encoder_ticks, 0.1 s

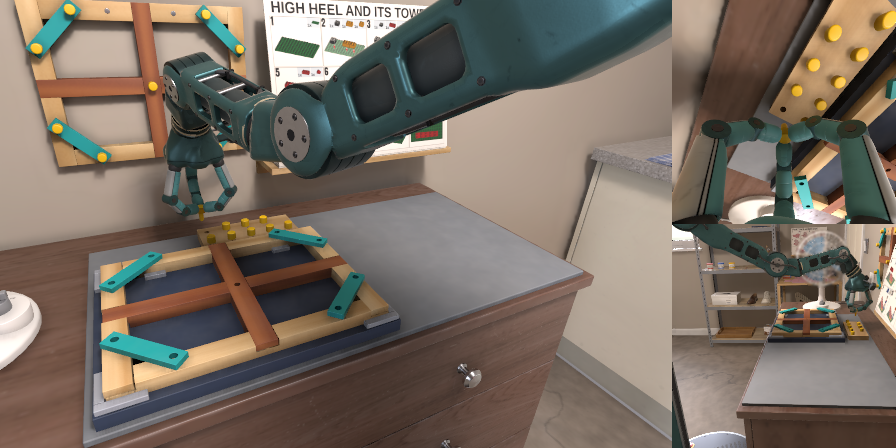R joints 6 53 48 -13 -63 -160, 701 -92 72, 1 0 -100, -91 41 -1, 10, tips 0 -12 136, 12 7 136, -11 7 135. Torso joints 710. Base. Camera 102 296 386, 55 -71 -44, -78 -62 3
2120,2650,2598,1899,1336,227,10,0,-12,136,12,7,136,-11,7,135,710,0,0,2048

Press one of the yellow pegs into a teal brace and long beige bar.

2077,2615,2712,1878,1244,248,7,0,7,119,-13,-8,110,13,-7,110,710,0,0,2048
